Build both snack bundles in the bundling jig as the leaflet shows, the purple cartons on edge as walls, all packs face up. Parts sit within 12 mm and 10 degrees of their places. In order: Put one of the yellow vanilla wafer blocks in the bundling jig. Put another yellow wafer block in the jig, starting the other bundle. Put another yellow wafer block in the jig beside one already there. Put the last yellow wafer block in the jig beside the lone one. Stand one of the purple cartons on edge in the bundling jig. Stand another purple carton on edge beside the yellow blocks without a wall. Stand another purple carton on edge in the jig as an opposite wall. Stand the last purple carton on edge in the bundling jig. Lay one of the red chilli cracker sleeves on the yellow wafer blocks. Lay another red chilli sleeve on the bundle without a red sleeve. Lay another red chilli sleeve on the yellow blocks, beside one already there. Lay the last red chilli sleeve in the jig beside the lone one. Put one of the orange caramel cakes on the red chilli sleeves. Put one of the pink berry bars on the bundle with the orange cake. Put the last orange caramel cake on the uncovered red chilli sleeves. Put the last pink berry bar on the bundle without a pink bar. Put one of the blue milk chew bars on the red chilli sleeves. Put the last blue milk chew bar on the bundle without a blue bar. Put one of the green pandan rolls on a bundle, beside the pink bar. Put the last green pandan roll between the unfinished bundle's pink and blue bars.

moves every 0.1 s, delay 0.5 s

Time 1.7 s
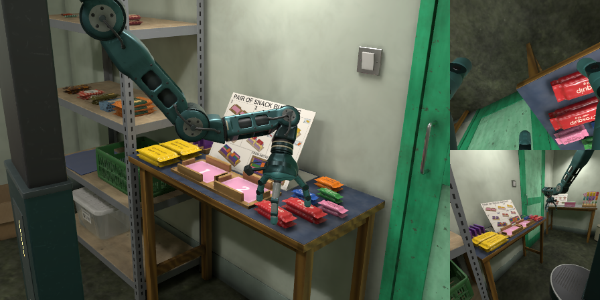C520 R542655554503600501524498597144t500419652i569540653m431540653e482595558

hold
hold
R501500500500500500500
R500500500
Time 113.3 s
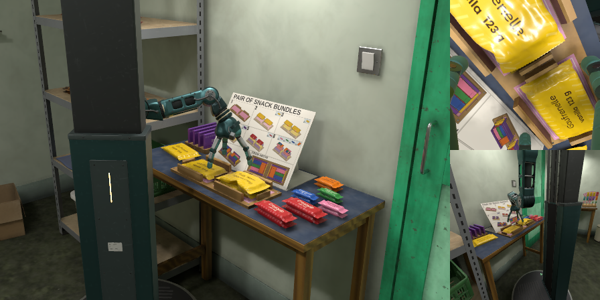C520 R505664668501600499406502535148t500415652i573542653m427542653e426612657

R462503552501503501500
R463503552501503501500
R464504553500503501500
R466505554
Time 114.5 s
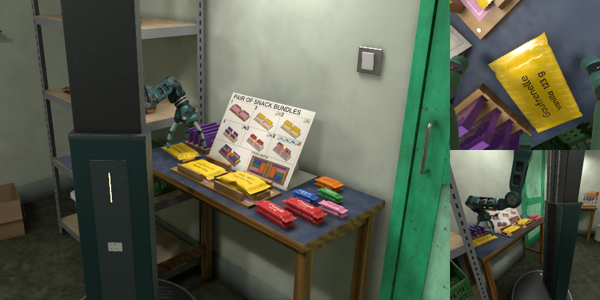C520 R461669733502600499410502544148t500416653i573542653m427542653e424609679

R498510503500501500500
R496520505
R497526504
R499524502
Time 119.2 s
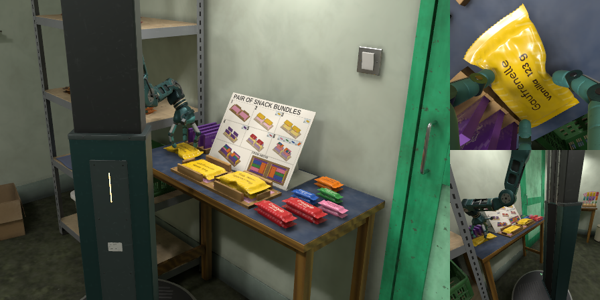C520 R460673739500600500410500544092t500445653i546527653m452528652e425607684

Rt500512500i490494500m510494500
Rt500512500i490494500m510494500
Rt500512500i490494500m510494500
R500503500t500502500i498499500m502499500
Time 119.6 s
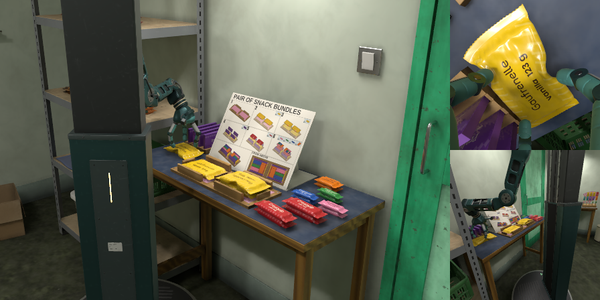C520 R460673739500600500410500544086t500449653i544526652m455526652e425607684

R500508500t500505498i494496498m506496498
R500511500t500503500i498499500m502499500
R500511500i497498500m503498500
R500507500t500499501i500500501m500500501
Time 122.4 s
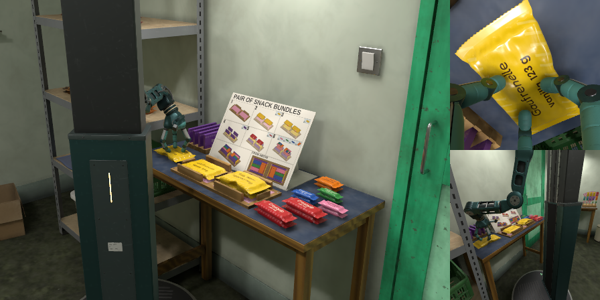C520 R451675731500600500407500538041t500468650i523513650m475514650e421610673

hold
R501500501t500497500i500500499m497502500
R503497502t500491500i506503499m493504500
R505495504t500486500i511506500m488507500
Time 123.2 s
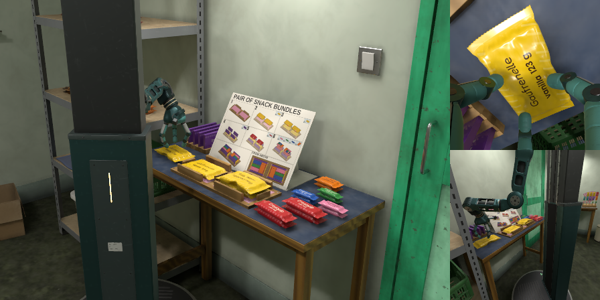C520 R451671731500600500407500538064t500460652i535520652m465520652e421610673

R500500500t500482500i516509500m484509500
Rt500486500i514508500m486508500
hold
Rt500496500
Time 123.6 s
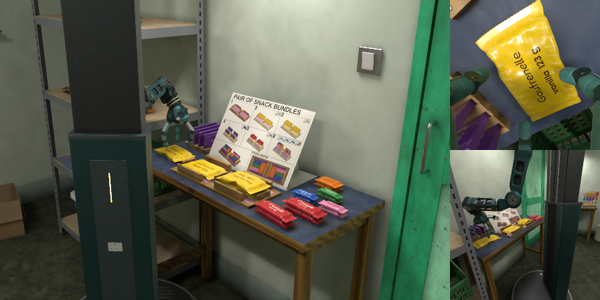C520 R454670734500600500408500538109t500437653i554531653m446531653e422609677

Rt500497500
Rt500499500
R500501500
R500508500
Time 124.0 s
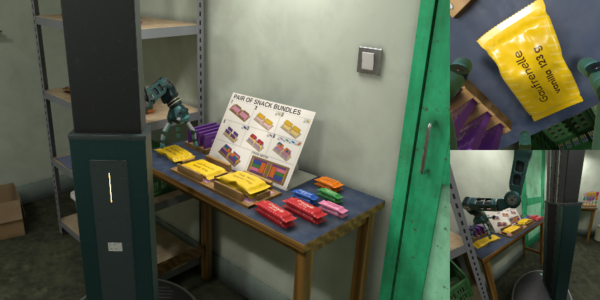C520 R454670734500600500408500538148t500418653i572542653m428542653e422609677

R500518499500501500500
R500524499
R500524500500501500500
R500516501
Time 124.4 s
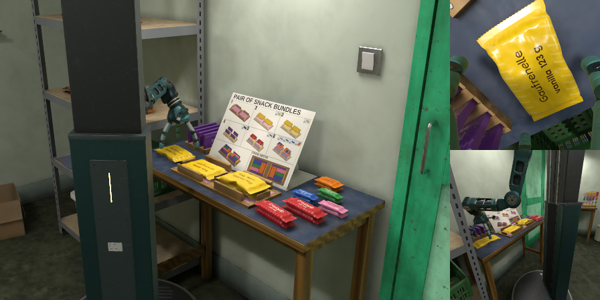C520 R454670734500600500408500538148t500416653i573542653m427542653e422609677

R500507500
hold
hold
Rt500502500i499499500m502499500
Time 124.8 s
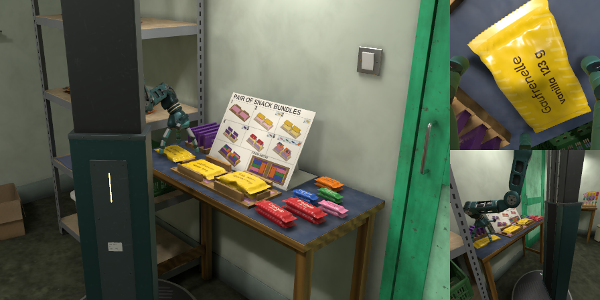C520 R454679734500600500408500539148t500416653i573542653m427542653e422609678

Rt500507500i494496500m506496500
Rt500512500i490494500m510494500
Rt500511500i491495500m509495500
Rt500508499i491495499m509495499
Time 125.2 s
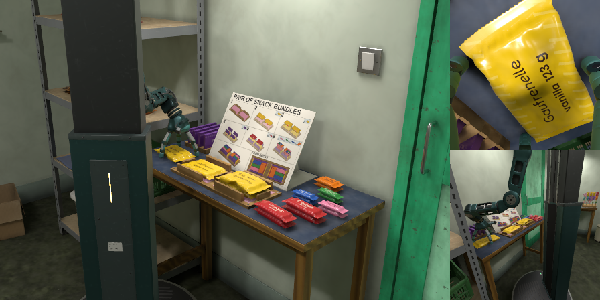C520 R454681734500600500408500540148t500416653i573542653m427542653e422609678

Rt500505499i491495499m509495499
Rt500505500i491495500m509495500
Rt500506500i490494500m511494500
Rt500507500i490494500m510494500
Rt500508500i496498500m504497500
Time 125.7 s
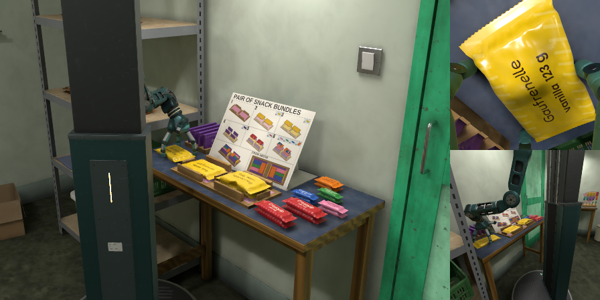C520 R454681734500600500408500540127t500428653i563536653m438536653e422609678

Rt500508500i496497500m504498500
Rt500505500i499500500m501499500
Rt500500501i492496500m508496500
Rt500504500i486492499m514492499
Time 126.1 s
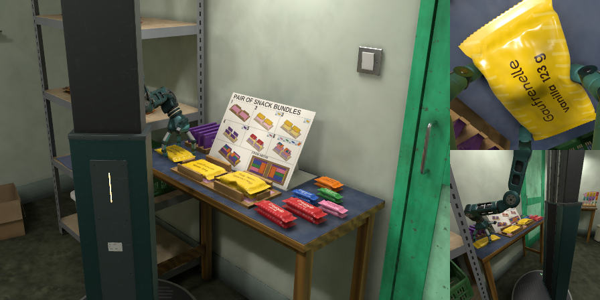C520 R454681734500600500408500540108t500435652i553531652m448530652e422609678

Rt500509500i481489498m518489498
Rt500512499i482490498m517490498
Rt500510499
Rt500508499
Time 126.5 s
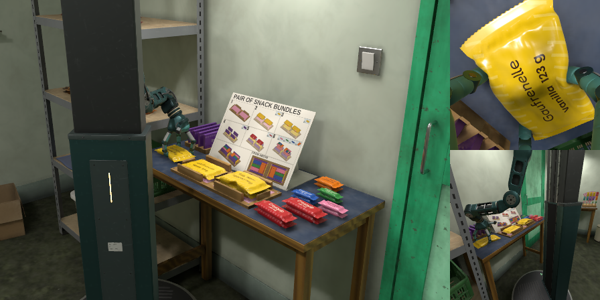C520 R454681734500600500408500540099t500442652i551530652m451528652e422609678

Ri494497500m505497500
R500497500t500504500m503498500
R500493500i497498500m502499500
R500485500t500502500m502499500
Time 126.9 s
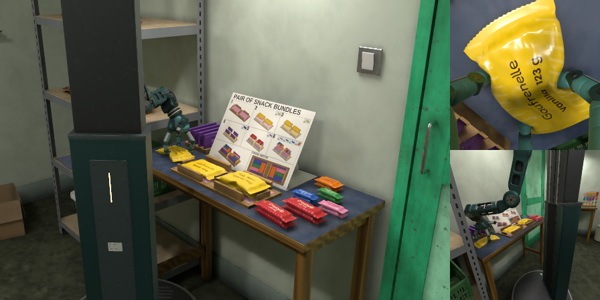C520 R454681734500600500408500540072t500449652i537521651m465520651e422609678

R500477501i498499500
R500480501t500501500m501499500
R500490500
Ri498499500
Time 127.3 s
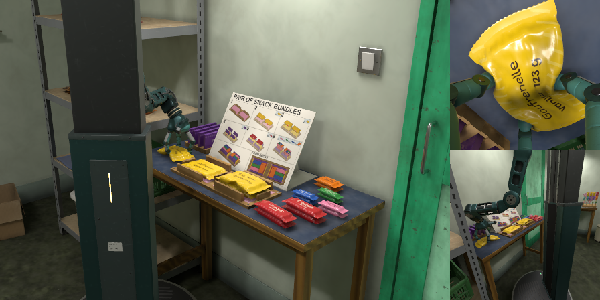C520 R454680734500600500408500540066t500453652i535520652m468519652e422609678

Rt500501500m501499500
hold
hold
Rt500501500
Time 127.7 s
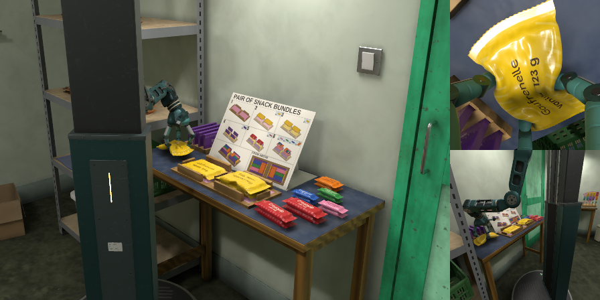C520 R454673734500600500408500540067t500453652i536521653m467519652e422609677

hold
hold
R501499499
R504493492
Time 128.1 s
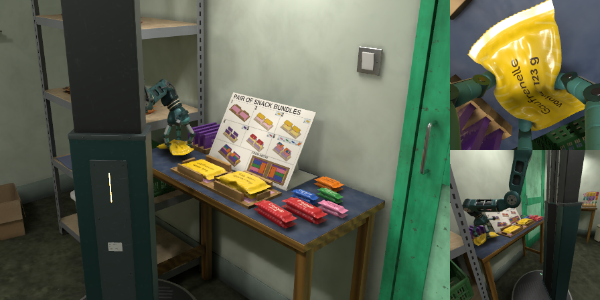C520 R454673734500600500408500540068t500453652i536521653m467519653e422609677

R510487483500499500500
R519484468499499500500
R526484456499498500500
R531486449499497500500
R533488447500497499500
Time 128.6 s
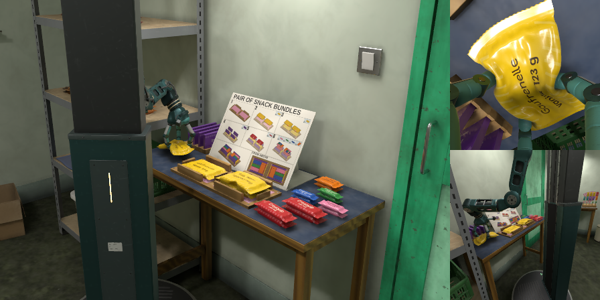C520 R455672733500600500408500540069t500453652i536521653m466519653e422610676

R534490447500497499500
R534492447500497500500
R534493449500497500500
R532494453500497500500
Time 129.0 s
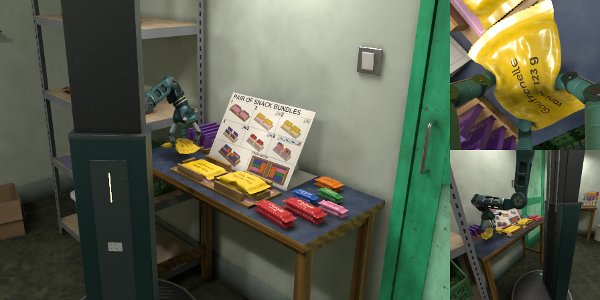C520 R463666719500600499407500537069t500453652i536521653m466519653e422611667

R525500463500497499500
R517507475
R508514488499499499500
R503518497
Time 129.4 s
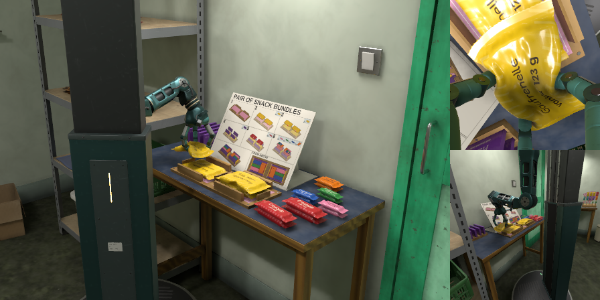C520 R479662695499600500406499533069t500453652i536521653m467519653e416613654

R500519500
R500517500
R500511500
hold
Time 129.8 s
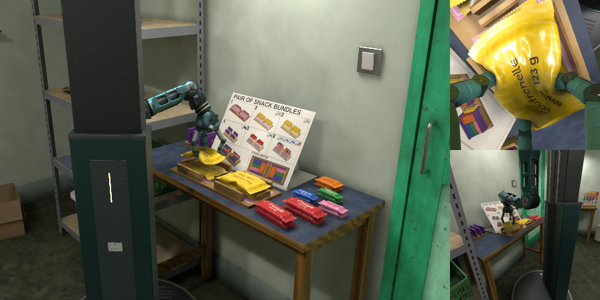C520 R487664683500600500405499530069t500453652i536521653m467519653e415612653

hold
hold
hold
Rt500499500i500500499m499501500
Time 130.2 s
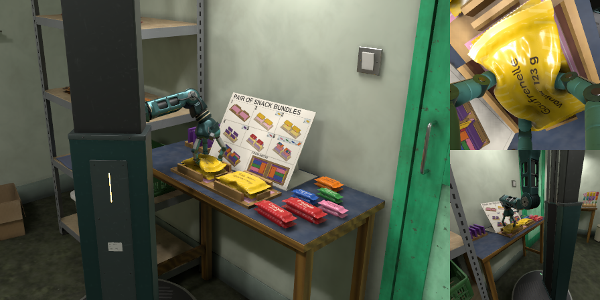C520 R487671683500600500405500530069t500453652i536521653m467519653e415612653

R500499500t500492501i509505501m490506501
Rt500484500i518510500m479512500
Rt500483500i519511500m478513500
Ri514508499m484509499
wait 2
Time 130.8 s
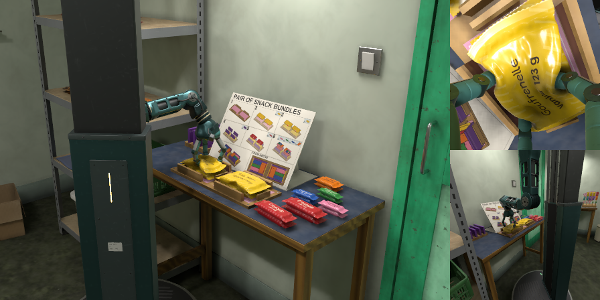C520 R487671683500600500405500530074t500450653i539522653m464521653e415612653

R500489500t500507500i500500499m500500499
R499478502t500513500i494497500m506497500
R495476512500498500500t500513500i490494500m510494500
R490481524500496500500t500507500i489494500m511494500
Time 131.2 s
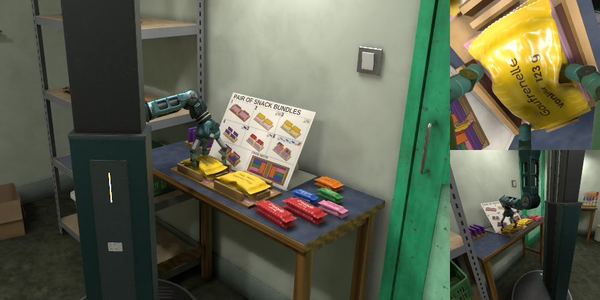C520 R487671683500600500405500530114t500434653i557533653m443533653e415612653

R483485539500493500500i490494500m510494500
R478486551500492500500t500501500i490494500m510494500
R475486558500491499500t500503500i490494500m510494500
R476487560500490499500t500506500i490494500m510494500
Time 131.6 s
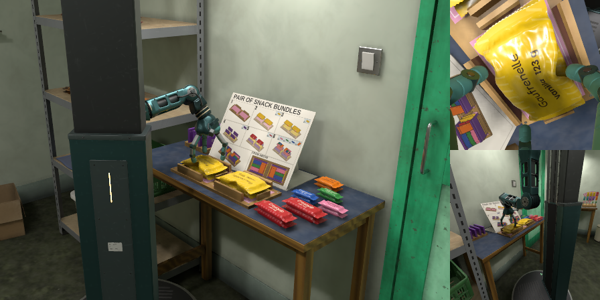C520 R487665684500600500405500530106t500443653i555532652m445532652e415612653

R480490562500490500500t500510500i490494500m510494500
R485492564500490501500t500512500i489494500m511494500
R494495565500489501500t500512500i489494500m511494500
R501498566501488501500t500513500i489494500m511494500
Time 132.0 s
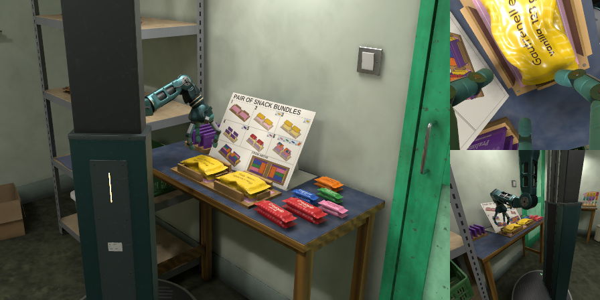C520 R479658701501600500402501520084t500447653i542524653m458524653e417612655

R508501566501488501500t500513500i495497500m505497500
R512503564501489501500
R514504562501489501500t500504498i494496498m506496498
R513504559501489501500t500503500i498499500m502499500
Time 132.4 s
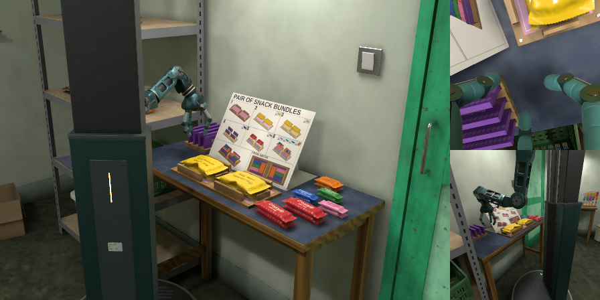C520 R471654730502600499400502504053t500461653i528516653m472516653e425610673

R510502547501492501500t500504499i497498499m503498499
R508501533501494500500t500507498i494496497m506496497
R504501517t500501500i499500500m501500500
R502500505501499500500i502501501m498501501
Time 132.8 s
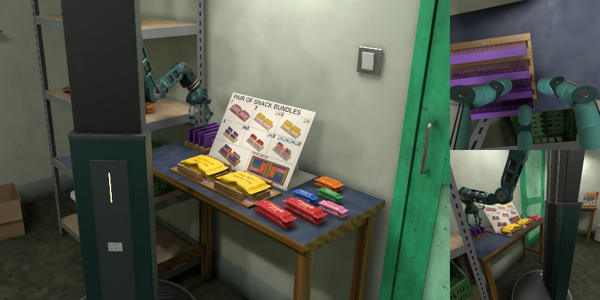C520 R475655754501600499401501490037t500473653i523513653m477513653e431604689

hold
hold
hold
hold
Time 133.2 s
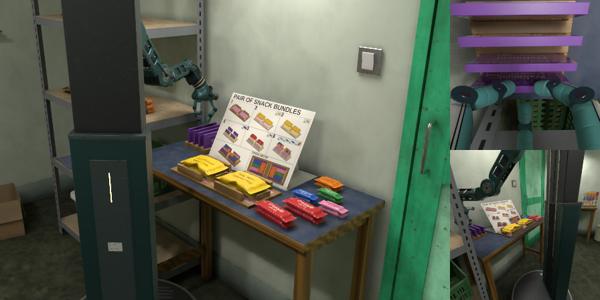C520 R478656772500600499402500478024t500478651i517510650m483510650e437591707

R500509500
R500516499
R500519499
R501518499
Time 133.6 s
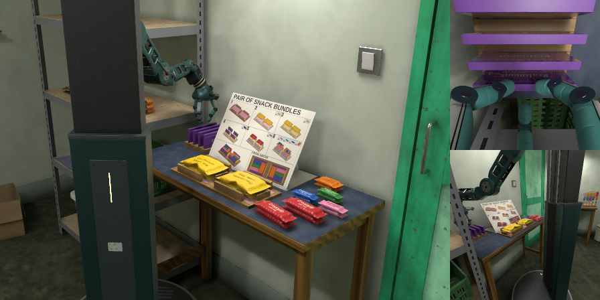C520 R478656772500600500402500478031t500476652i520512652m480512652e437591707

R500512500
hold
hold
hold
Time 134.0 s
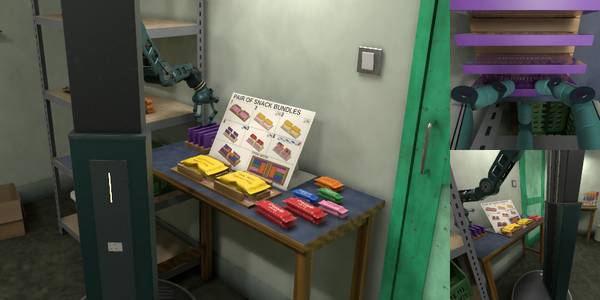C520 R478661772500600500402500478031t500476652i520512652m480512652e438591708

Rt500502500i498499500m502499500
Rt500508500i496498500m504498500
Rt500505500
Rt500505500i496498500m504498500
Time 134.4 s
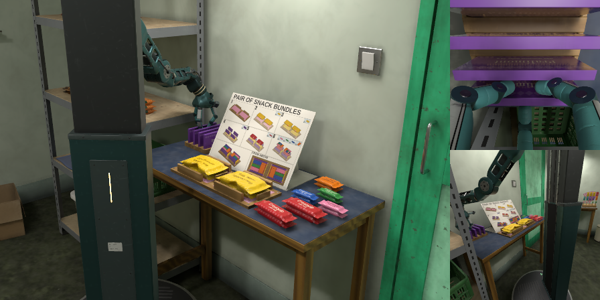C520 R478664772500600500402500478031t500476652i520512652m480512652e438590709

Rt500504500i496498500m504498500
Ri496498500m504498500
Rt500501499i499499499m502499499
Rt500503498i495497497m506496496
Rt500505497i494497496m508495495
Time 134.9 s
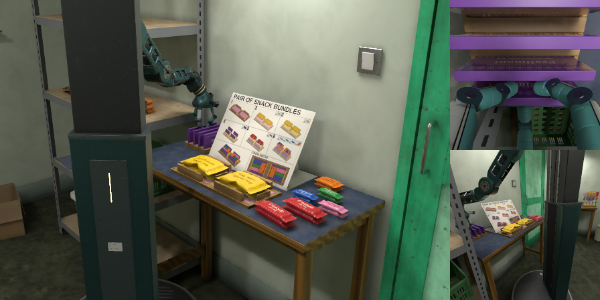C520 R478664772500600500402500478023t500482652i518510652m482510652e438590708

Ri494497497
hold
R500496500i496498499
R501491500
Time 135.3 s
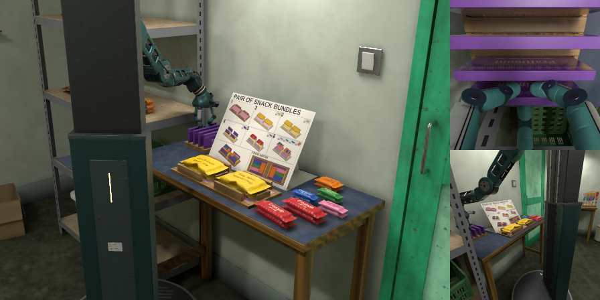C520 R478664772500600500402500478018t500484652i515508652m484509653e438590708

R501482500
R500475499i495497498
R499481499
R499492500
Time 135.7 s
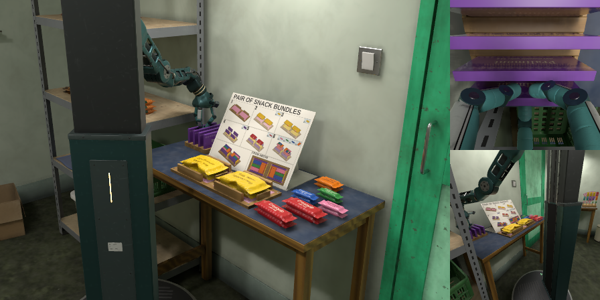C520 R478665772500600500402500478015t500485651i513507651m485509652e438590708

hold
hold
R494493495497500505500
R487485489492501511500
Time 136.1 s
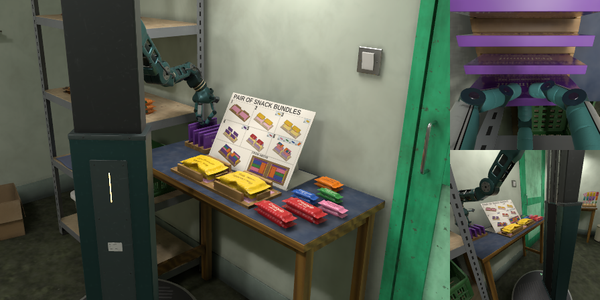C520 R479657772500600500402500478015t500485651i512507651m485509652e437592706

R478478481486503519500
R471475475480504525500
R469473469476505526500
R471472465473506524500
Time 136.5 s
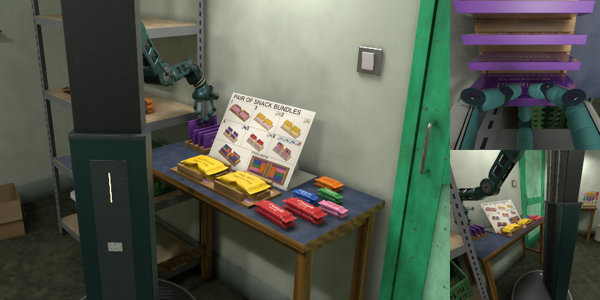C520 R478656771499600499402499478014t500486651i512507651m484509652e437592707

R480474460469507518500
R490477456467507510500
R506484454468507497500
R519492455471506484500
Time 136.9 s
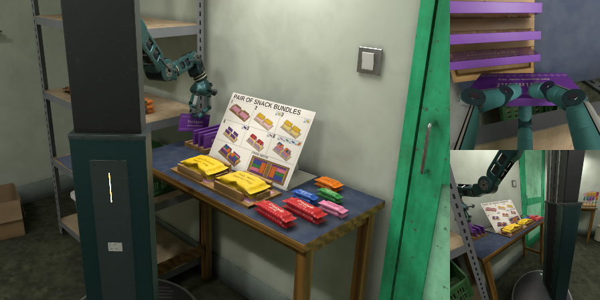C520 R469648764476596482405473484014t500486651i512507651m484509652e440587710

R530500456475504474500
R535508457479503469500
R535517455483503467500
R534523454488504467500
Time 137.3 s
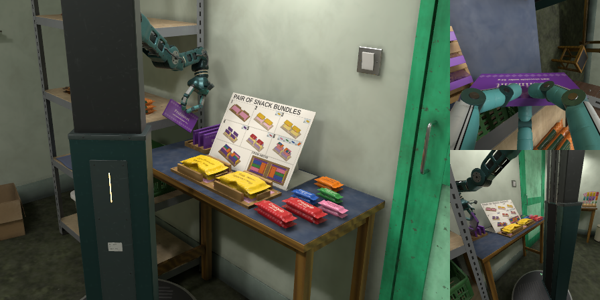C520 R461636745451570448414450514014t500486651i512507651m484509652e446575719

R533526451495505468500
R533525450502507471500m508496497
R535517448509510475500
R539507450515513479500
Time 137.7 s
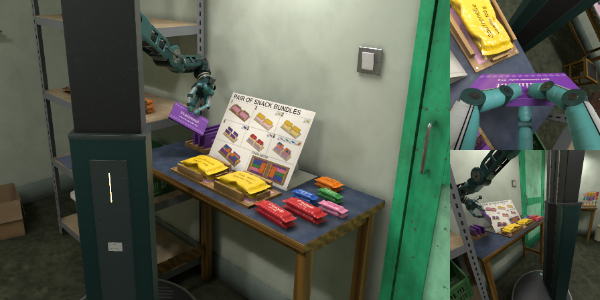C520 R474637727471564429405491530014t500486651i512507651m484509652e446579716

R541499450519516483500
R543493451521517486500
R543491449522518488500
R541492448522519490500
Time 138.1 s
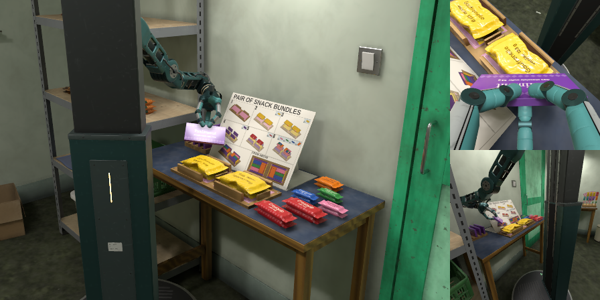C520 R486646710491568427412528538014t500486651i512507651m484509652e445591704

R537495445521520492500
R535499444520520493500
R532503444518519494500
R529505446516517495500
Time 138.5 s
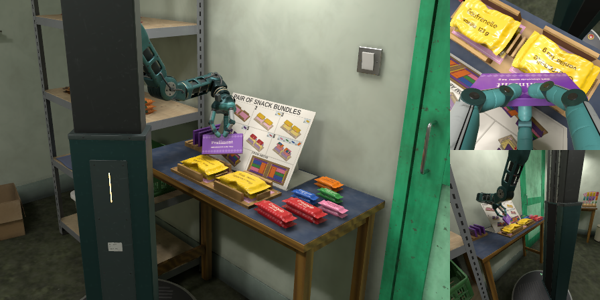C520 R504648690496586449432535564014t500486651i512507651m484509652e447601684

R523505456512514496500
R516504469508510498500
R508502485504505499500
R502501495
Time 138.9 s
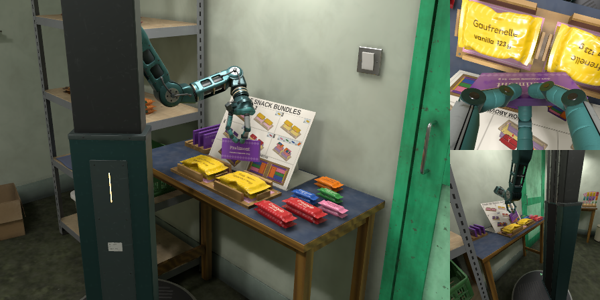C520 R521646665497599483460514591014t500486651i512507651m484509652e456602667

R500500501500500499500
hold
hold
R499503499502500499500
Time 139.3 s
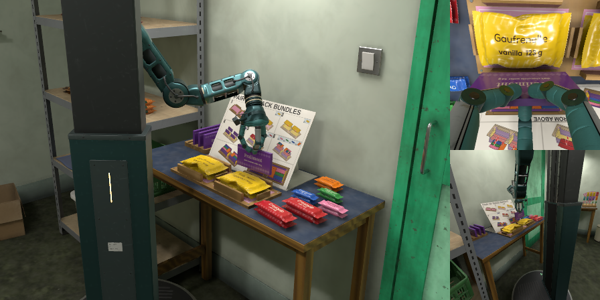C520 R530649649499600500478500598014t500486651i512507651m484509652e462599659

R498506498505499497500
R498510498
R498513499502500499500
R499514501
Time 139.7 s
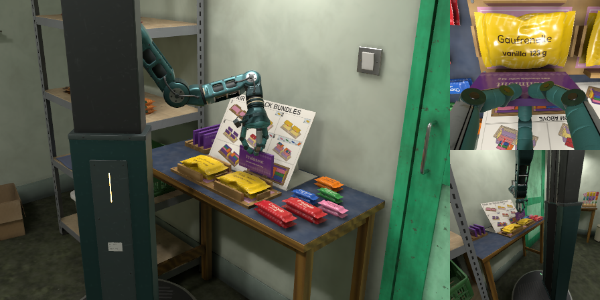C520 R531649649500600501479499598014t500486651i512507651m484509652e462599659

R500515501
R501515501
R500514500
R500513500
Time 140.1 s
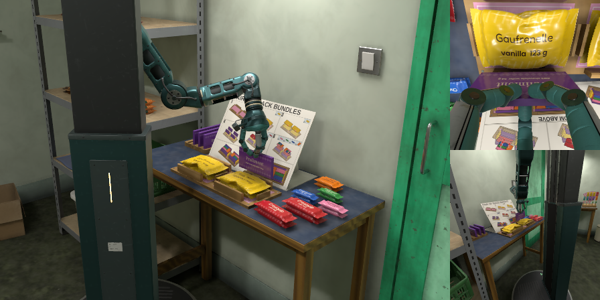C520 R530652649502600505478496597014t500486651i512507651m484509652e459601658

R500513500
R500508500
R500503500
hold
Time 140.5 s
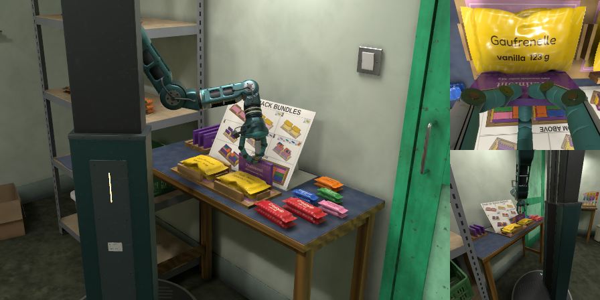C520 R530658649502600506478495597014t500486651i512507651m484509652e459601658

hold
hold
R500499500
Rt500500499i499499499m505497498
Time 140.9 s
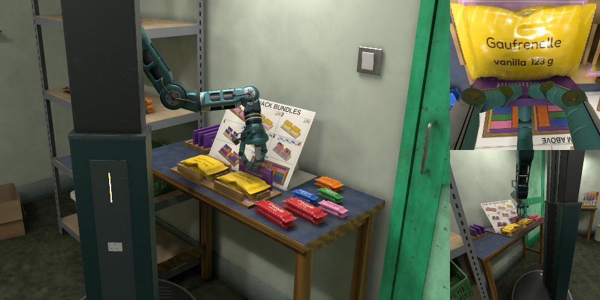C520 R530662649502600506478495597014t500486651i512507651m484509652e459601658

Rt500494501i505503500m499501499
R500499500t500489502i510506501m494503500
Rt500489502i510506502m494504500
Ri507504501
hold
